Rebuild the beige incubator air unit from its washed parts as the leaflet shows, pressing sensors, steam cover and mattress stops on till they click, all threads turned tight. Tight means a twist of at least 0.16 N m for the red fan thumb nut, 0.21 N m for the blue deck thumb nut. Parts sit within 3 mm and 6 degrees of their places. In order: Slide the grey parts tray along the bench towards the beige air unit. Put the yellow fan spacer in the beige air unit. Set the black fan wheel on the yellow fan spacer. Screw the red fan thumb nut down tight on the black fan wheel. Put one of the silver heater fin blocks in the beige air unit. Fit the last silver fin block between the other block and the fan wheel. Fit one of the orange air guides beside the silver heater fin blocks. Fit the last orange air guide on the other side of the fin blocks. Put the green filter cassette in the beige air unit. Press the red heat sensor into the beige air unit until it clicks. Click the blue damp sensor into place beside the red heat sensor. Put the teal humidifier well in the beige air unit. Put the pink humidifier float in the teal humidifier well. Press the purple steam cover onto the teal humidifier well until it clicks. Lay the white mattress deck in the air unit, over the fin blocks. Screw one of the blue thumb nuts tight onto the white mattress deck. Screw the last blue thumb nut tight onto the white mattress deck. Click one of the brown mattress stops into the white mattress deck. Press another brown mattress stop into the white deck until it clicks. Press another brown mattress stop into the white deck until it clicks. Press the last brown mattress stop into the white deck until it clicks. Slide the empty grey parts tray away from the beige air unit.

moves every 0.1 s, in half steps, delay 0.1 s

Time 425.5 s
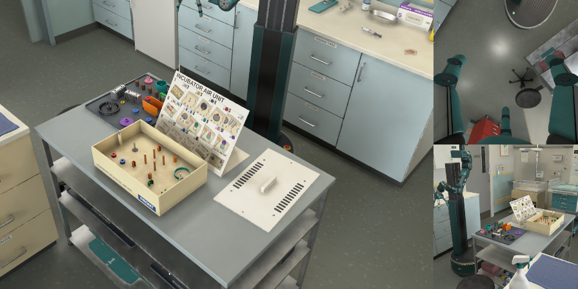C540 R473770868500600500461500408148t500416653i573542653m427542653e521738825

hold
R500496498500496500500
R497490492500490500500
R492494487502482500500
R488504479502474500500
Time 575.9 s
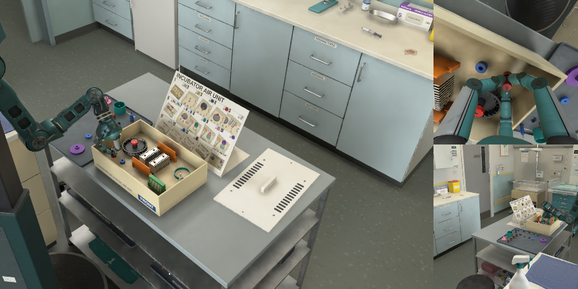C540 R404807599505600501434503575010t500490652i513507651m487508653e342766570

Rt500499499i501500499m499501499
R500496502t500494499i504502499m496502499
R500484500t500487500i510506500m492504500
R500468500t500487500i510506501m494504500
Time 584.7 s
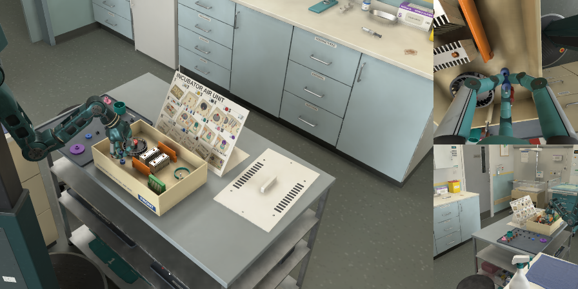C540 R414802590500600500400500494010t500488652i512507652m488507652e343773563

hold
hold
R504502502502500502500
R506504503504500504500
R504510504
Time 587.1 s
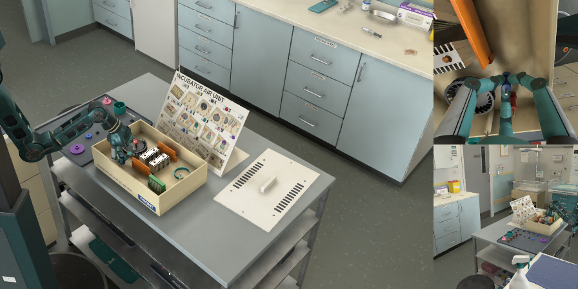C540 R415808590500600502400500493008t500490650i511506650m489507650e341773563

R500502500
R498494500
R498494500
hold
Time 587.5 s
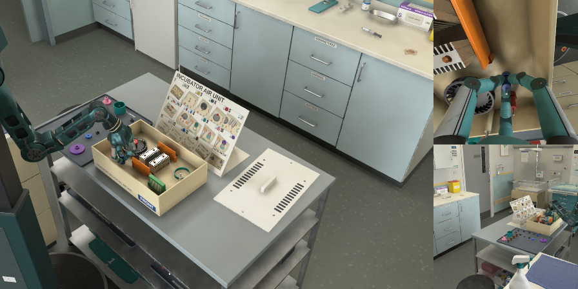C540 R415808590498600502400498494008t500489650i511506650m489507651e342773563

R498494500
hold
Rt500531477i463479464m537478464
Rt500512494i485491491m515491491
R500492500t500499500i500500501m500500501
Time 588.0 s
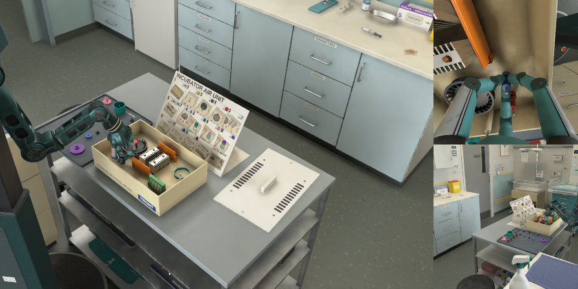C540 R415807590498600502400498493009t500489651i512507651m488507651e342773563

Rt500499500i501500500m499500500
Rt500499499i501500499m499501499
Rt500499499i501500499m499500499
R500496500t500494499i504502499m496502499
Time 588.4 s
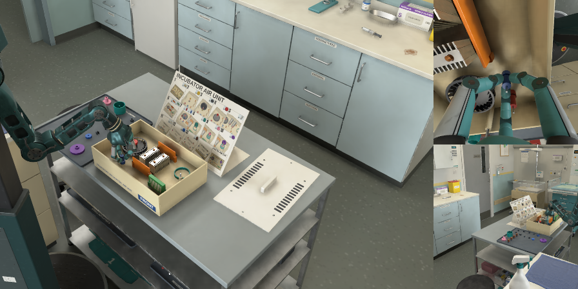C540 R415807591498600502400498493014t500486651i514508652m486508652e342773563

R498484500t500485501i511506500m489507500
R498468500t500481502i516509501m485509501
R500458500t500480501i517510501m483510501
R500452500t500482501i516510501m483510501
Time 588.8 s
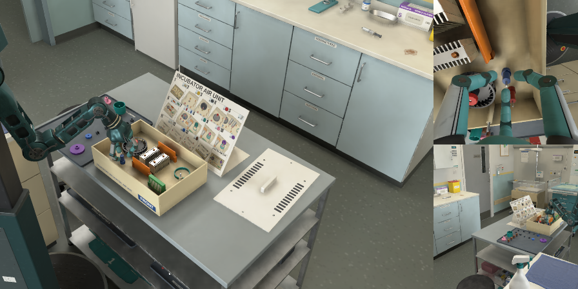C540 R414801591498600502400498493048t500467652i528516652m473516652e344772564

R501440506m489507500
R502436520500496500500
R510456555500486500500
R516484589500476500500
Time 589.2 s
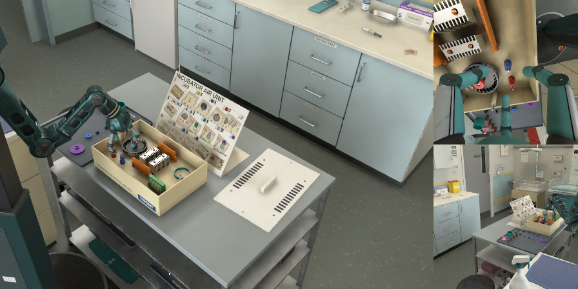C540 R415790595499600502401499490072t500456653i538522652m462522652e351770568

R516504609498472500500
R513510615500472500500
R505510616500472500500
R501508615502472500500
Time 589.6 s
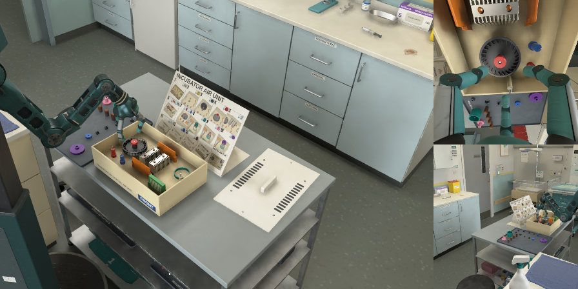C540 R418791618498600500405498470072t500456653i538522652m461522652e356766578

R493508614502474498500
R489508614502474498500
R480508611502474498500
R476508611502474500500
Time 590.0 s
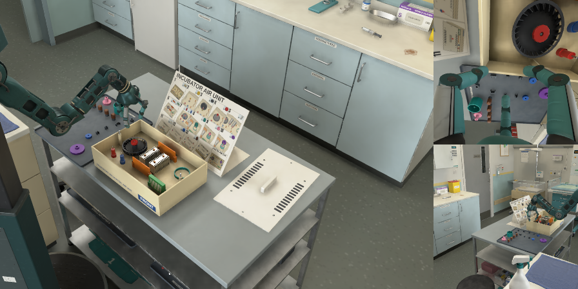C540 R416793641499600500412499453072t500456653i538522652m461522652e359760589

R470508610502476500500
R466508608502476498500
R459508605502476498500
R455508604500476500500
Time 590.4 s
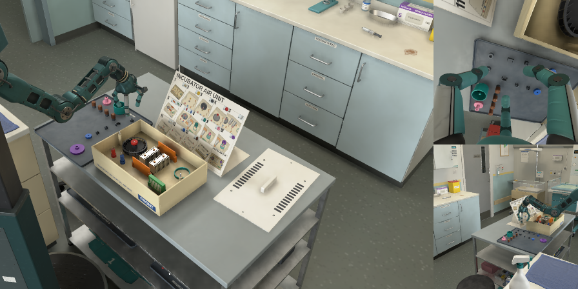C540 R409795664499600500422499438072t500456653i538522652m461522652e358753601

R449506602500478500500
R447506600502478498500
R448506594502478498500
R451508584502480500500
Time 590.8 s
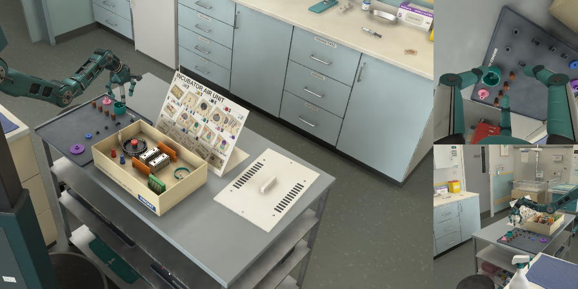C540 R399796684500600499432499426072t500456653i538522652m461522652e356744613

R464516558502486500500
R479524532502492500500
R493518513
hold
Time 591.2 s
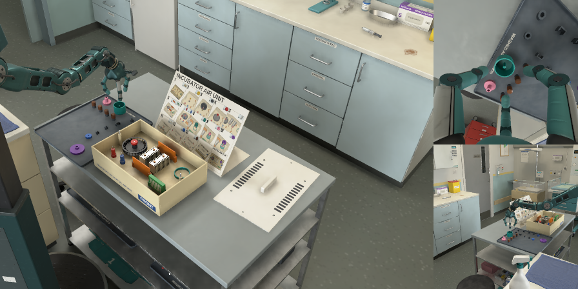C540 R394800693500600499438499422072t500456653i538522652m461522652e355738619

R500500500
hold
hold
R500510500e500512500
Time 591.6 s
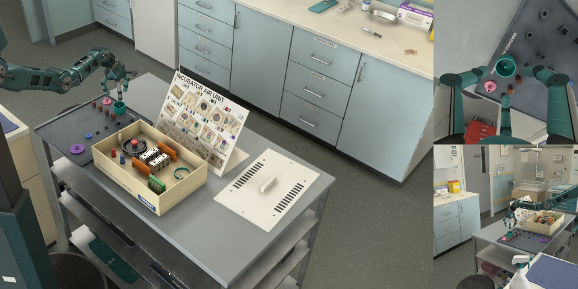C540 R394800693500600500438500422072t500456653i538522652m461522652e355738619

R500526500e500528500
R500542500e500542500
R500548500e500546500
R500544500e500544500
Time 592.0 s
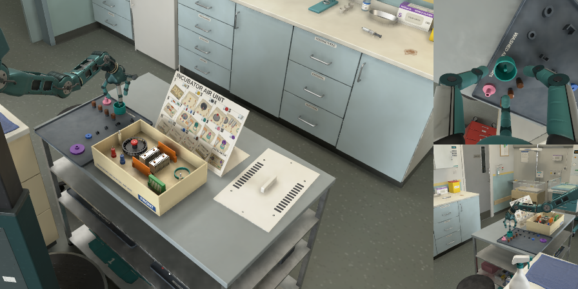C540 R394806693500600500438500422072t500456653i538522652m461522652e355742619

R500532500e500536500
hold
hold
hold
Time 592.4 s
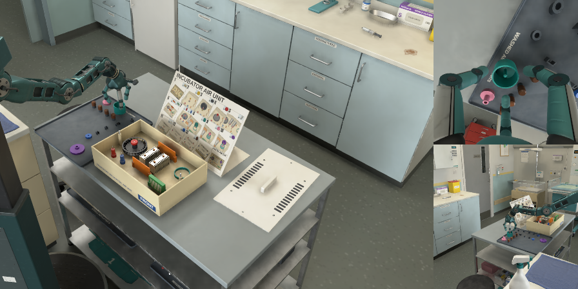C540 R394811693500600500438500422072t500456653i538522652m461522652e355749619

hold
hold
R500518500t500504500i497498500m503498500
R502534500t500505500i496497500m504498500
R502532500t500505500
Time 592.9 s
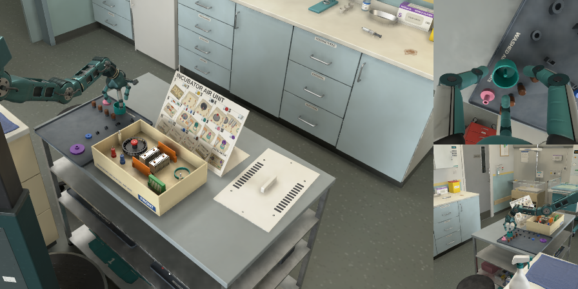C540 R394812693500600500438500422071t500456653i538522652m462522652e355749619

R500518502500500500500t500506500i496497500m504498500
R500508502t500506500i496497500m504498500
Rt500506500i496497500m504498500
Rt500506500i496497500m504498500
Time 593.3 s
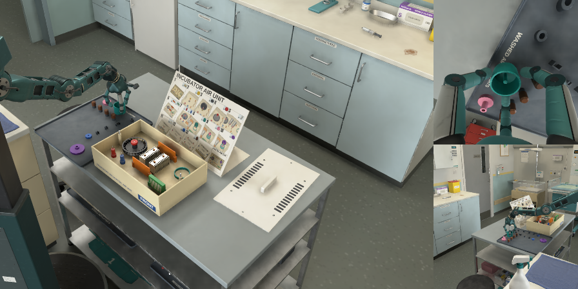C540 R394817693500600500438500422059t500464653i533519653m466519652e356747620

Rt500506500i496497500m504498500
Rt500501500i499500500m501500500
R500496498t500506498i492495498m508496498
R500478500t500513495i484491494m516491495
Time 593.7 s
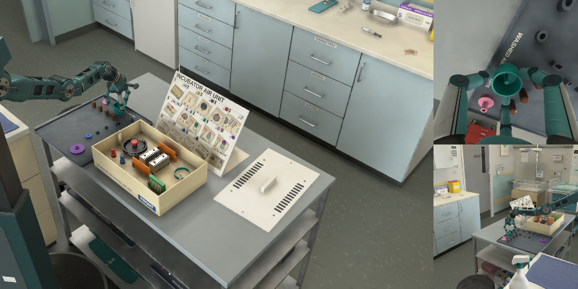C540 R394817693500600500438500422053t500468653i531518653m468518653e356747620

R500452500t500518493i478487490m522488491
R502422498i479488491
R509408491500502500500
R536412476500510500500
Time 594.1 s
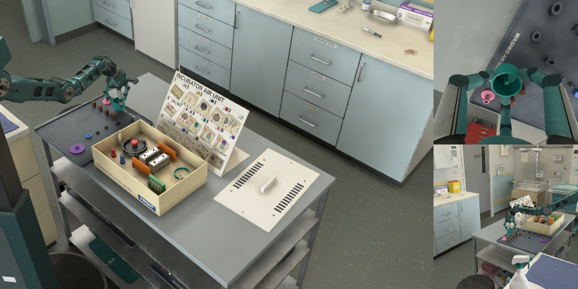C540 R394808693500600500438500422050t500469652i529517652m470517652e355749619

R564434457498516500500
R586460442498522500500
R595480435500524500500
R597490429500524500500
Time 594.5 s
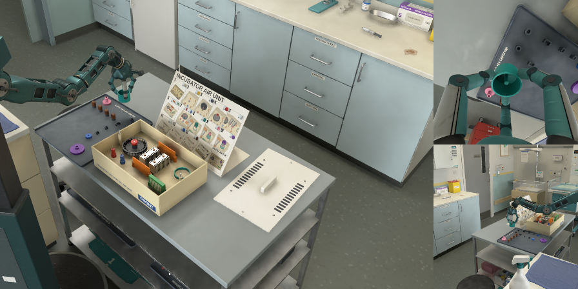C540 R405794685500600500430500428050t500469652i529517652m470517652e360749616

R593492427500524500500
R588492424498524500500
R586490422500524500500
R585490418500524500500
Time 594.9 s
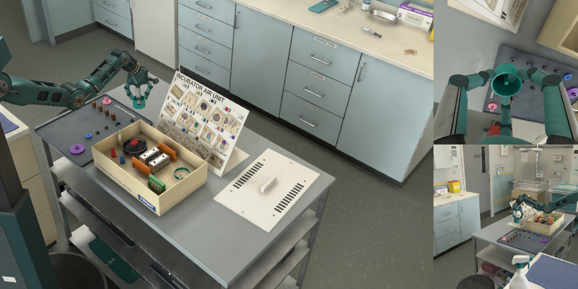C540 R424792670500600500419500441050t500469652i529517652m470517652e369749610

R581492415500526500500
R577492411498526500500
R572490409500524500500
R568490408500524498500
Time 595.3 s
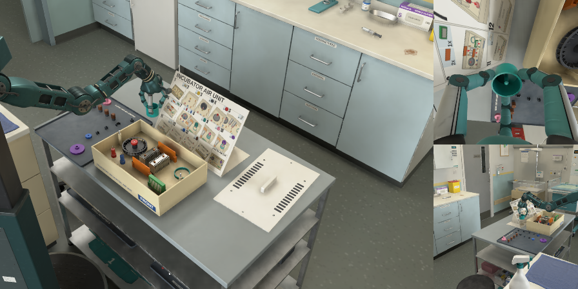C540 R441791653499600500410499457050t500469652i529517652m470517652e378749602

R566490404500524498500
R561490401498524500500
R559490397498524500500
R553492396500526500500
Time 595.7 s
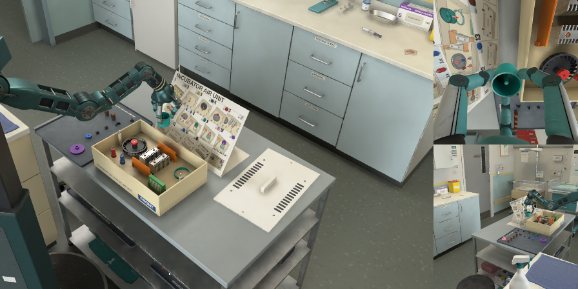C540 R454788633500600500404500473050t500469652i529517652m470517652e385749594

R549492394500526498500
R544490392500524500500
R542490391498524500500
R538490389500524500500
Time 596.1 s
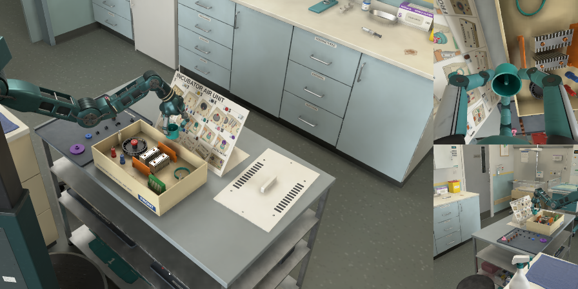C540 R465787611500600500400500490050t500469652i529517652m470517652e390749584

R532492388500526500500
R530502388500524500500
R526518394498522500500
R519548417498518500500
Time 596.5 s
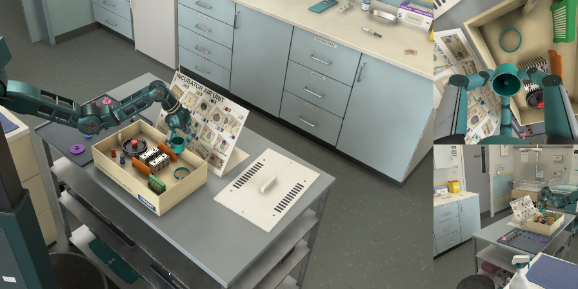C540 R472786589500600501400500508050t500469652i529517652m470517652e394749573

R512572446500512498500
R505572475500506498500
R501554492
R500530500
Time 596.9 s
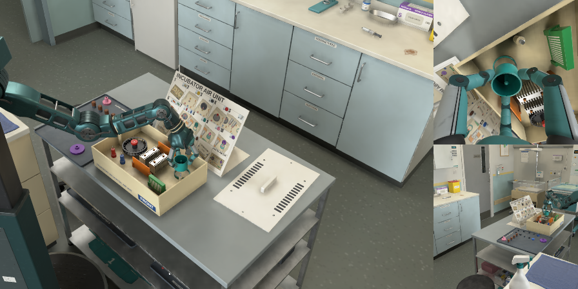C540 R475798576500600501401500517050t500469652i529517652m470517652e393751567

hold
hold
hold
hold
hold
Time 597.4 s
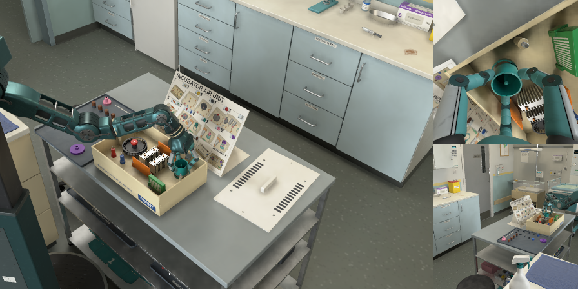C540 R475801576500600500402500517050t500469652i529517652m470517652e393752567

hold
R504500500
R506502499500500502500
R506508499
R502514502i480490492
R500520500
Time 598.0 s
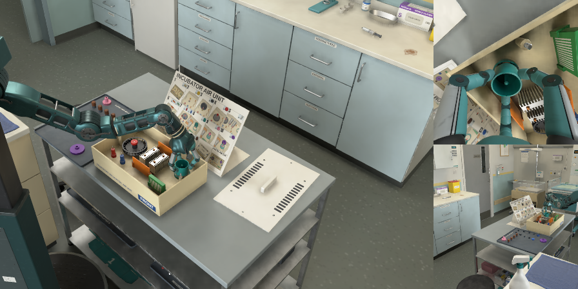C540 R476802576499600500402499517050t500469652i529517652m470517652e394750567

R498518500
R498512500
Ri480490492
Ri480490492
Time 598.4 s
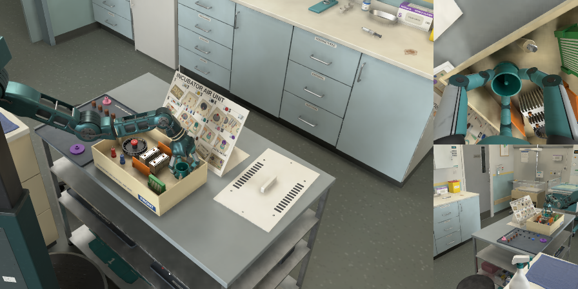C540 R476806576499600500402499517050t500469652i529517652m470517652e394751567

Ri480490492
Rt500512496i484492495m516491494
Rt500504499i495497499m506497499
R500498500t500499500i501500500m499500500
Rt500499500
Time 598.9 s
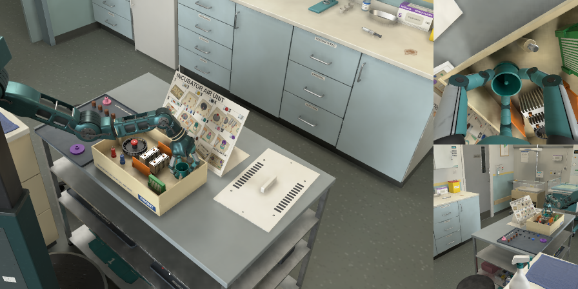C540 R476806576499600500402499517051t500468653i530517652m469518652e394751567

Rt500498500i501501500m499501500
Rt500498500i502501500m498501500
R500498500
R500490500
R500482500t500498500m501500500
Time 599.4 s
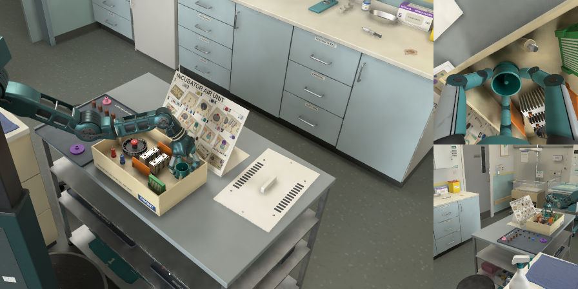C540 R476805576499600500402499517057t500465653i532518653m467519652e394750567

R500480500
R498482500
hold
R500496500
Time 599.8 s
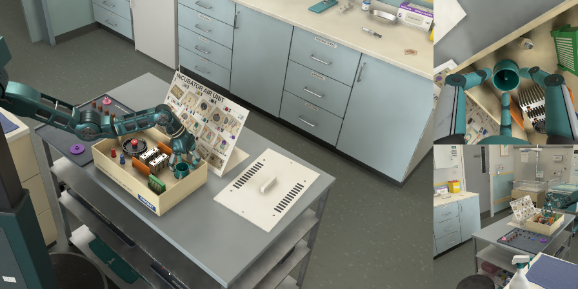C540 R476801576499600500402499517058t500463653i532519653m467519652e394750567

hold
hold
R497480506t500506500i495497500m505497500
R494462519500496500500t500512500i490494500m510494500
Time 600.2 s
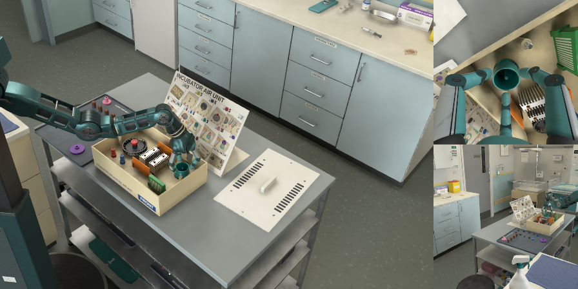C540 R476801576499600500402499517058t500463653i532519653m468519652e394750567

R489460549498490500500i490494500m510494500
R481474581498482500500t500505498i494496498m506497498
R477482603500478500500t500502500i499499500m501499500
R474486610500478500500t500503499i497498499m503498499
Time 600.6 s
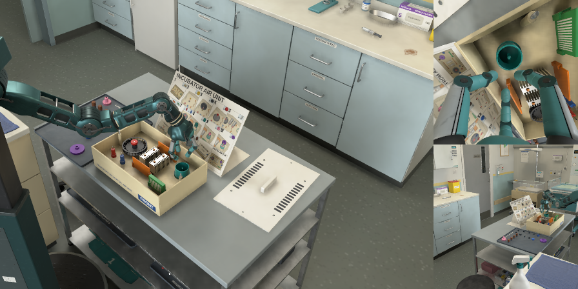C540 R473794588499600499400500509035t500474652i522513652m477513652e394749572

R472486610500478500500t500509498i490494497m510494497
R470488608500476502500t500499500i500500501m499500500
R466488606500476502500t500498501i501501501m499501501
R463488605500478502500
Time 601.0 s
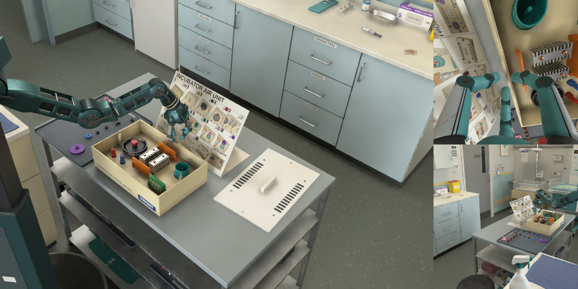C540 R467792610499600499400499492027t500478651i518511651m481511651e391748582

R457488603500478500500
R455486604502478500500
R449488602502476500500
R447488599500476502500
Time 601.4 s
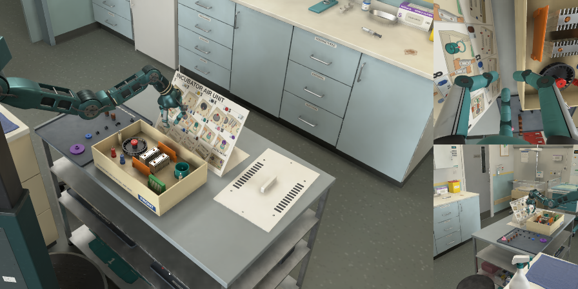C540 R459789631499600499403499477032t500476652i521512652m478512652e388745593

R442488595500478502500
R440486595500478500500
R436488592500478500500
R432488590500476502500
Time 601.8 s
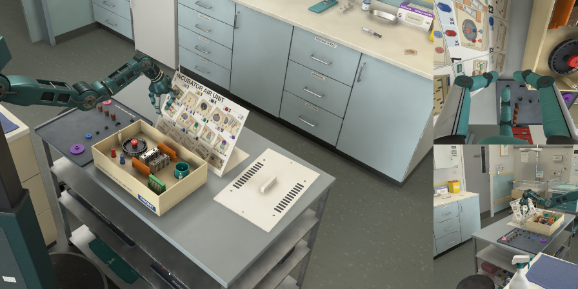C540 R447787651499600498408498461032t500476652i521512652m478512652e383743602

R429488586500478502500
R427488585500478500500
R423488583500478500500
R420486579500478502500
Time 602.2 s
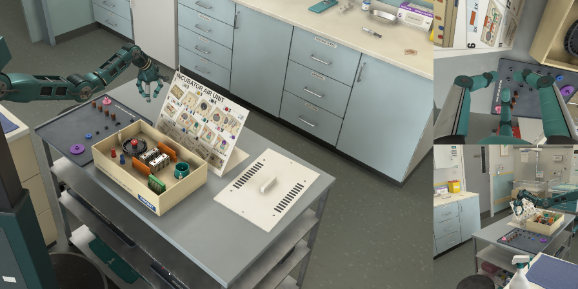C540 R432784669498600498415497447032t500476652i521512652m478512652e376740611

R418486576502478502500
R413488572502478502500
R413488568500478500500
R411488566500478500500
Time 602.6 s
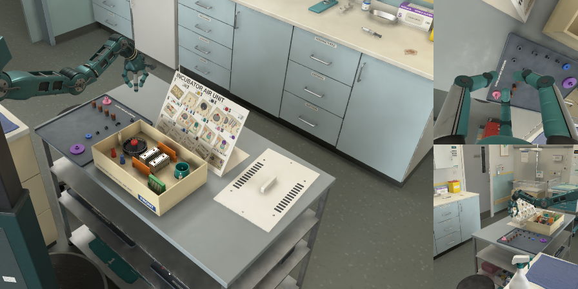C540 R415782685498600498425497434032t500476652i521512652m478512652e369738619

R408488563500478500500
R404488561500478502500
R402488557500478502500
R403488555500478502500
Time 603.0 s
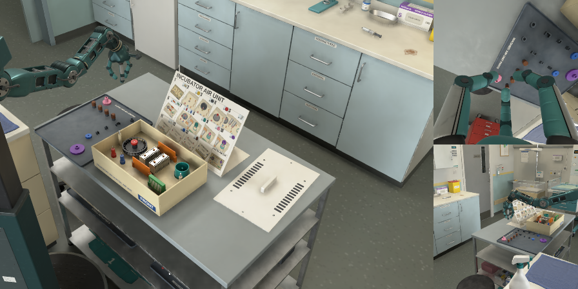C540 R394779699498600497438497422032t500476652i521512652m478512652e357733627

R407490551500478500500
R417490546500480500500
R439504533500486502500
R464514520
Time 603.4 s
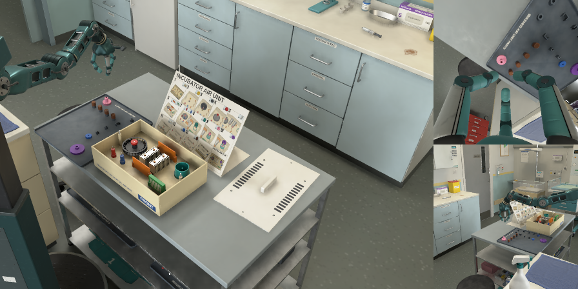C540 R378778708499600497448496415032t500476652i521512652m478512652e351730632

R485516508500498502500
hold
hold
hold
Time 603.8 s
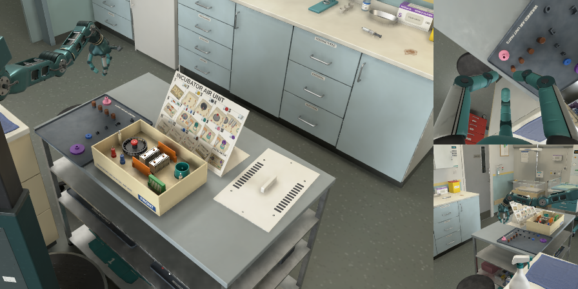C540 R375780709498600496450496414032t500476652i521512652m478512652e348728633

R500502500
R500508500e500512498
R502520500e500526498
R502536500e500540498
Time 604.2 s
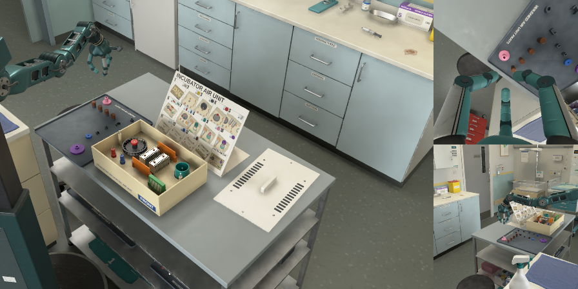C540 R375782709498600497450496414032t500476652i521512652m478512652e349730633

R500546500e500548498
R500556500e498552498
R500560500e498554498
R500558500e500552498
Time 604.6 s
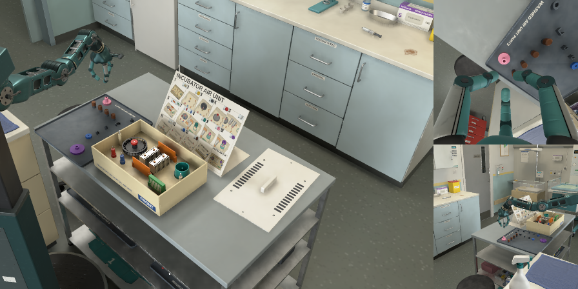C540 R375793709498600497450496414032t500476652i521512652m478512652e349740633

R500552500e500550498
R500548500e500550500
R500546500e500548500
R500546500e500550500
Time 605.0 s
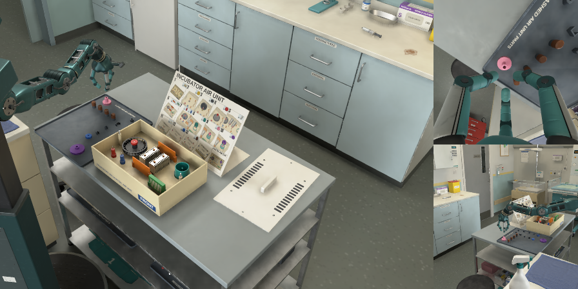C540 R375802709498600497450496414032t500476652i521512652m478512652e349748633

R500546500e500550500
R500542500e500548500
R500532500e500544500
R500518500e500524500
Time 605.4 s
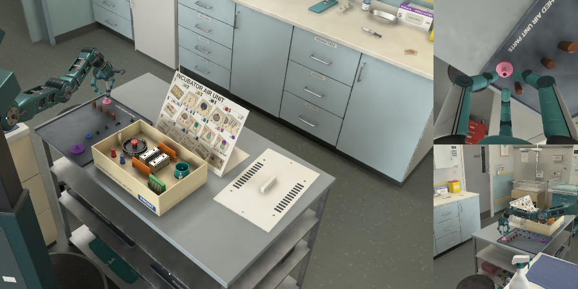C540 R375811709498600497450496414032t500476652i521512652m478512652e349758633

hold
hold
hold
hold
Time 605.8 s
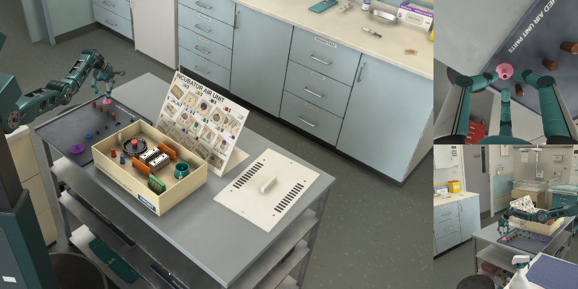C540 R375812709498600497450496414032t500476652i521512652m478512652e349761633

R500504502
R500516502502498498500t500505500i496498500m504498500
R500528502
R500530500t500505500i496498500m504498500
